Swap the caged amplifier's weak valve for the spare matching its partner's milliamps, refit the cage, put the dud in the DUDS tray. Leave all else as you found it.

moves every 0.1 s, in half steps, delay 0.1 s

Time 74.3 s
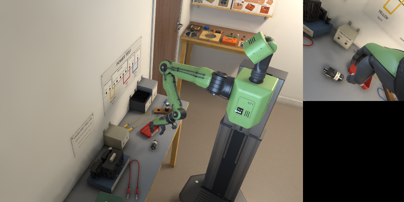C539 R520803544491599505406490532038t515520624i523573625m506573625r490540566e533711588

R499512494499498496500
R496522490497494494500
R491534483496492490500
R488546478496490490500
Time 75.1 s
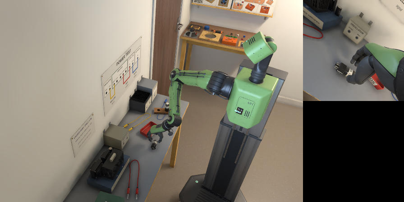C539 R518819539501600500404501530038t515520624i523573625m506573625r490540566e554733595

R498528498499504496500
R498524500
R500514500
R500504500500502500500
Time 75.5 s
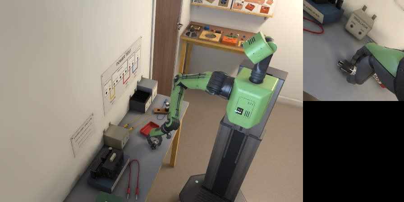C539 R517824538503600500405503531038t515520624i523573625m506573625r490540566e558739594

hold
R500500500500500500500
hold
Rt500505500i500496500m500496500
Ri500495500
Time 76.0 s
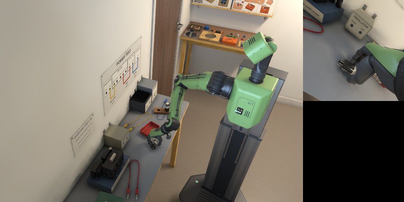C539 R517824538503600500405503532036t515521624i523572625m506572625r490540566e558739593

R500498500t500505500i500495500m500496500
Rt500504500i500495500m500496500
Rt500504500i500495500m500496500
Rt499500500i500495500m500496500
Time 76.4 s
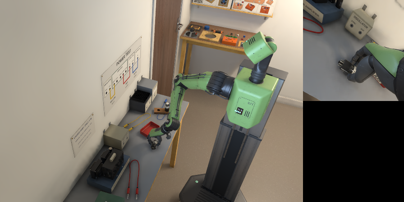C539 R517824538503600500405503532026t515526625i523566626m506567625r490540566e558739593

Rt500503499i500499499m500500499
Rt501508498i500498499m500498499r500500498
R500498500t501511498i500498499r500500497
R500482500500500502500t501509498i500496499m500497499r500500497
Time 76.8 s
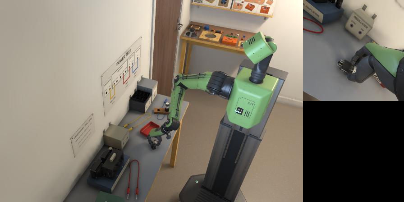C539 R517823539503600500405503532025t515527624i524566625m506567625r490540564e558739594

R500464498501498506500i499495499m500496499r500500497
R497446492501488508500r500500497
R491438483503476508500r500500497
R481446469501468506500
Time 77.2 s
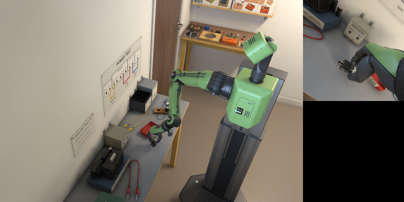C539 R516813537498600501403498523024t515527624i523566625m506567625r490540560e547727594

R473460460499464504500r500501497
R475474461500468502500
R481484469500476500500
R489490482500486500500r500501498
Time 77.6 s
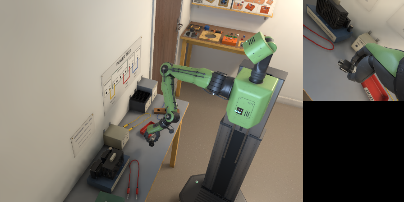C539 R511807529496600500400496501024t515527624i523566625m506567625r490541557e533713586

hold
hold
hold
B501500497
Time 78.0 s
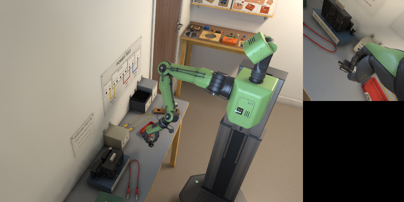C539 R511806528496600500400496498024t515527624i523566625m506567625r490542556e531711585

B504500486
B509500471
R500500502 B514499457
B517499446
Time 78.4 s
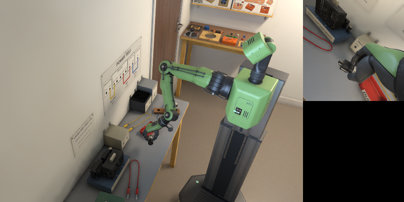C539 R510806536496600501400496507024t515527624i523566625m506567625r490542556e534711590

B520499437
R500500500 B522499431
B523499428
B523499428
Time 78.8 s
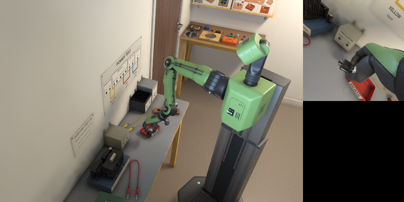C539 R510806554496600501404496526024t515527624i523566625m506567625r490542556e544711603

B521499431
B519499438
B516499449
B512499461
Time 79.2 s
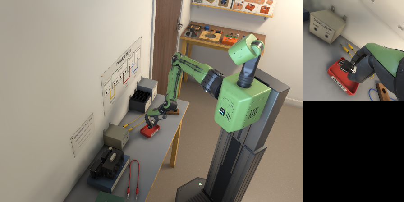C539 R513806571497600502410496544024t515527624i523566625m506567625r490542556e555711612

B507500476
B502500490
R500498497
hold
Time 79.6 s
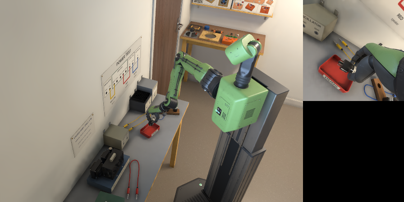C539 R514806575497600502412496547024t515527624i523566625m506567625r490542556e559711614

hold
hold
R499502498
R495508497499494498500
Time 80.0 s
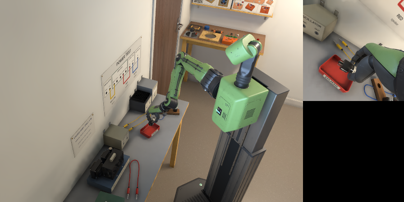C539 R514806574497600502412496547024t515527624i523566625m506567625r490542556e560712614

R489514496499490498500
R485524494
R485536494498500501500
R491542495497508500500
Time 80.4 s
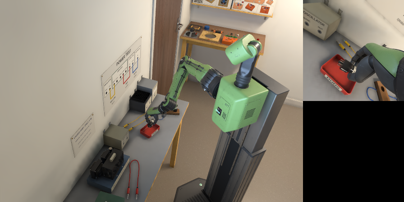C539 R511812574497600501410497544024t515527624i523566625m506567625r490542556e571724614

R495542497499512498500
R496536498499510498500
R496528498499504498500
R497524500499502498500
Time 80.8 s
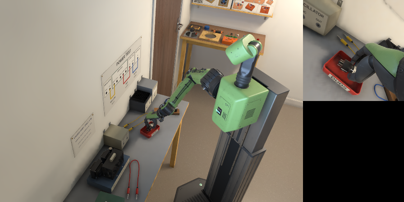C539 R511820573499600500413499549024t515527624i523566625m506567625r490542556e580739608

R500522500500500497500
hold
R501516502499500498500
R500516500
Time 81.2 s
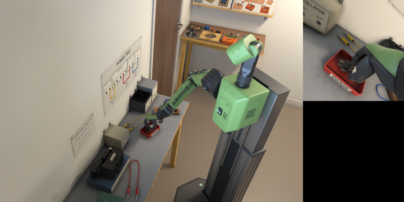C539 R510821573499600501413499550024t516527624i523566625m506566624r490542556e581741607

hold
hold
hold
R505508496
R505504493
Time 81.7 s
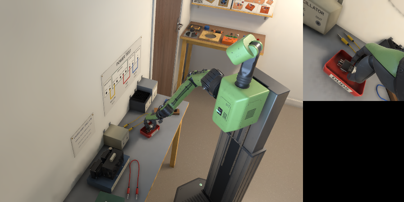C539 R510821573499600501413499550024t516526624i523565625m506565624r490542556e581741607

R507506492
R511510494
R509512498
R504512499499500498500
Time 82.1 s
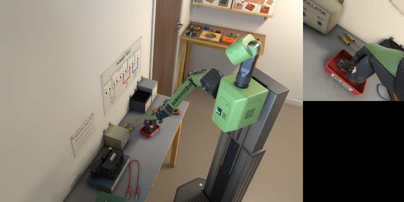C539 R511822572500600500413500550024t516527624i523566625m506566625r490542556e582742606

R502508499
hold
hold
Rt500504499i500498499m500499499
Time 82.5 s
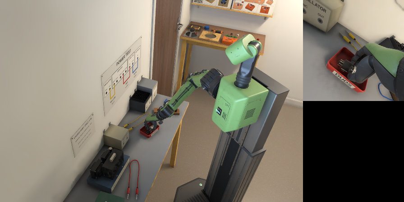C539 R511823572501600500413501550024t516527624i523566625m506566625r490542556e583743606

Rt500499500i500499500m500499500
Rt500498500i500501500m500501500
Rt500497500i500503500m500503500
Rt500497500i500503500
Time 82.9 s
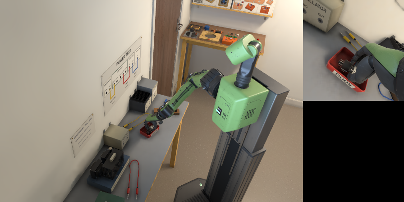C539 R511823572501600500413501550027t516526624i523567625m506567625r490542556e583743606

Rm500503500
Rm500504501
Rt500496500m500505501
R500496500t500495501m500505501
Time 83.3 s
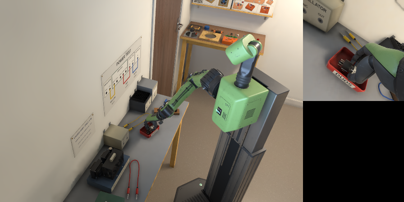C539 R511823572501600500413501550027t516526624i523569625m506567624r490542556e583743606

R500488500t500494501m500505501
R500476500501498502500t500493501m500505501
R500466500501498504500m500504501
R500458500501494504500t500499500i500501500m500499500r500499502
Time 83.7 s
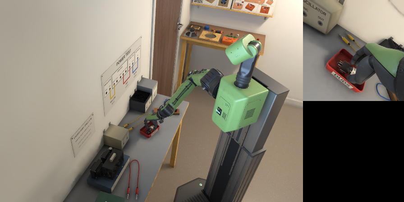C539 R511818572499600500413499549036t516520625i523569625m506573625r490542556e580738609

R501454502501488504500t500502500r500499504
R500462500500488503500t500503500i500501500r500498506
R500482497r500499506
R502496499500498500500r500499505
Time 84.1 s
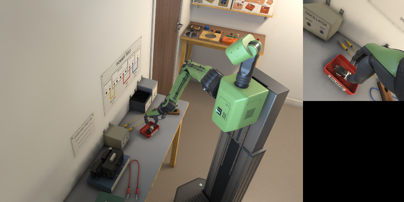C539 R511811572497600500410497543033t516523625i523570625m506571625r490540562e571724614

Rr500500504
Rt499500500
R502494499501502502500t499492500i500508500m500508500
R503482498504506502500t500483500i500517500m500516500
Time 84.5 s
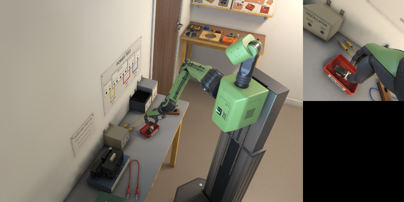C539 R511811572497600500410497543037t515521625i523573626m506573625r490540566e570724614

R508464494505510503500t500483500i500517500m500516500
R511448491508514507500m500510500
R513436490510516510500
R515430490511516511500
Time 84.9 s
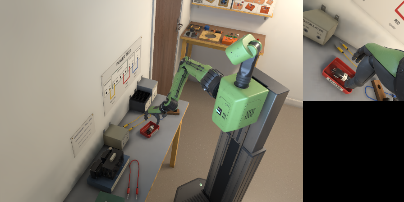C539 R513800571492600506415490551070t515505625i523589626m506589625r490540566e565718614

R517432492511512511500
R512444493507508509500
R509464495505506506500
R504484499
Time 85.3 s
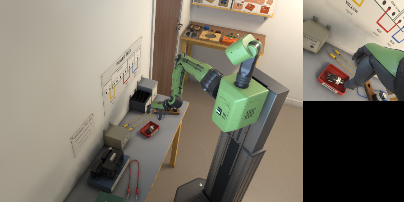C539 R515788569486598513419481556070t515504625i523589626m506589625r490540566e558713614

hold
hold
hold
hold
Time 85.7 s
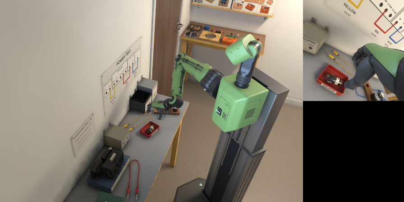C539 R516788569486598513420481556070t515504625i523589626m506589625r490540566e558713614

hold
hold
hold
hold
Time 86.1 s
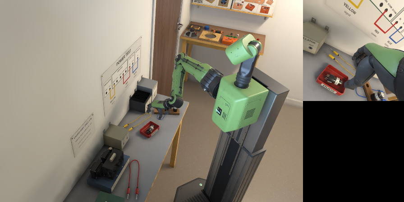C539 R516788569486598513420481556070t515504625i523589626m506589625r490540566e559713614

hold
hold
hold
hold
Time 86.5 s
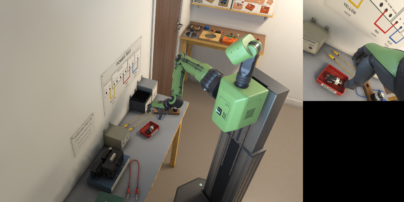C539 R516788569486598513420481556070t515504625i523589626m506589625r490540566e559713614

done
